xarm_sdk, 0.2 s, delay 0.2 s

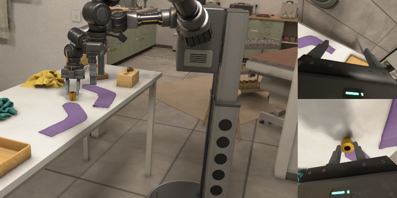R 642 -24 42, 0 21 -98, -100 -1 0, 39. L 408 467 284, 0 0 -100, 0 100 0, 110. Base. Camera 174 1539 601, 5 -94 -34, -100 -7 5
right.set_servo_cartesian([642.5, -23.6, 42.1, -179.9, 12.2, -89.3])
right.set_gripper_position(299)
left.set_servo_cartesian([407.7, 466.9, 283.8, -180.0, 0.0, -180.0])
left.set_gripper_position(850)
base.move(0.0, 0.0, 0.0)

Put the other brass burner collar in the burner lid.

right.set_servo_cartesian([633.1, -35.3, 66.9, -179.8, 12.2, -89.3])
right.set_gripper_position(226)
base.move(0.1, 0.0, 0.0)
